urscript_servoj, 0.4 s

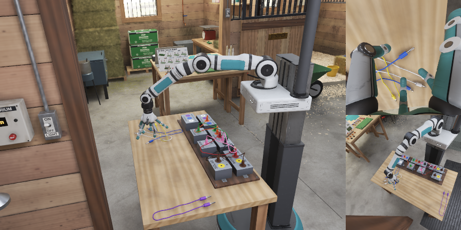R joints 9 78 49 0 53 46, 753 -113 65, 0 1 -100, 56 -83 0, 84, tips 0 -57 147, 113 -37 129, 28 39 147, -27 37 147, -113 -37 129. Torso joints 882. Base. Camera 597 1411 891, 0 -91 -42, -100 3 -5
servoj([0.1655, 1.3643, 0.8544, 0.0076, 0.9201, 0.8060])
rq_move(119)
set_thumb([0.000, -0.057, 0.147])
set_index([0.113, -0.037, 0.129])
set_middle([0.028, 0.039, 0.147])
set_ring([-0.027, 0.037, 0.147])
set_little([-0.113, -0.037, 0.129])
set_torso([0.882])
set_base([0.000, 0.000, 0.0000])

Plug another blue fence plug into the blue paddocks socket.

rq_move(173)
set_thumb([0.000, -0.040, 0.147])
set_middle([0.017, 0.023, 0.147])
set_ring([-0.016, 0.022, 0.147])
set_little([-0.113, -0.037, 0.130])
set_base([0.000, 0.000, 0.0001])
